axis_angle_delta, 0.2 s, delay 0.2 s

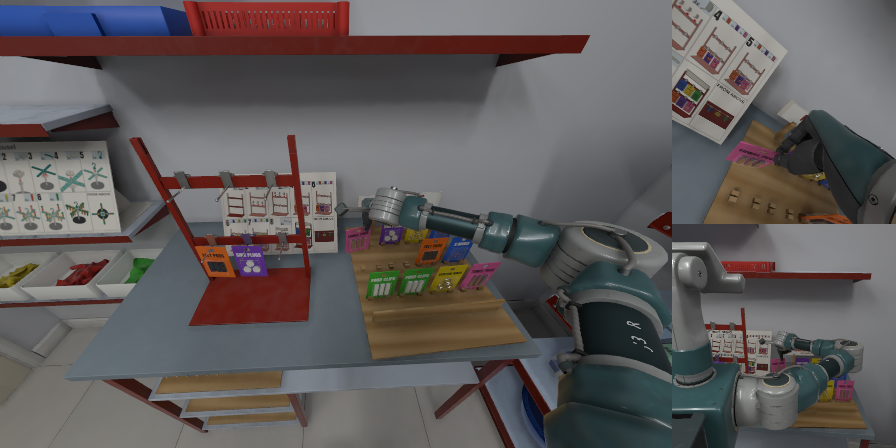R 666 -197 181, 22 -2 -98, 97 -14 22, 0, tips 14 38 125, 17 50 125, 6 44 64, -10 42 58, -22 41 52. Base. Camera 139 -18 626, 77 -12 -63, -16 -99 0

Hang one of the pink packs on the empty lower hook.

position: -6.8 8.1 0.3; rotation: 0.38 0.57 -0.73 4.2; gripper: 0.0; thumb: 0.1 1.1 -0.4; index: 0.1 -0.4 -0.2; middle: 0.0 0.0 0.0; ring: 0.0 0.0 0.0; little: 0.0 0.0 0.0
